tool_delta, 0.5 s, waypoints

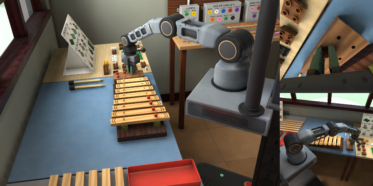R -87 753 1513, 0 100 0, 81 0 -59, 13. Base. Camera 805, -3 52 86, 100 5 0

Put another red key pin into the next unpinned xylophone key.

R501499470500500500487 B500500500
